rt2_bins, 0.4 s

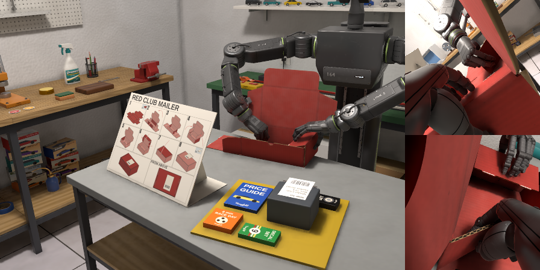R 420 -234 25, -35 3 -94, 17 99 -3, 0, tips -3 46 98, 17 34 100, 6 46 105, -9 36 47, -18 36 42. L 451 -40 60, 5 -38 -92, -13 91 -38, 65, tips 13 -2 104, 17 -78 105, 3 -82 105, -10 -76 102, -23 -75 91. Base. Camera 1831 448 645, -77 -53 -36, -56 83 -4

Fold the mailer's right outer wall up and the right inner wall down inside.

0 128 128 128 128 128 128 255 128 128 128 128 128 128 128 128 128 128 128 128 128 128 128 129 131 123 138 129 122 123 128 125 128 128 126 128 128 130 128 128 125 128 128 125 128 128 128 128
